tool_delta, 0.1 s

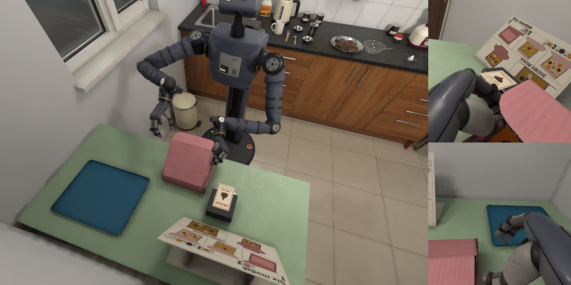R -217 753 611, 24 85 -46, -69 -19 -70, 56, tips 15 11 125, 24 82 125, 6 82 125, -10 41 65, -22 40 58. L 6 857 507, -57 40 -72, -74 14 66, 0, tips 16 -37 124, 24 -53 126, 6 -50 124, -10 -43 56, -22 -42 51. Base. Camera 970, 1 81 59, 100 -2 0

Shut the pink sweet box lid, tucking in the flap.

R533484502515481483501t501500500m500501500r500499501l501500501 L499500501500500500500t499492497i498507497m500502499r500500500l500500500 B500500500
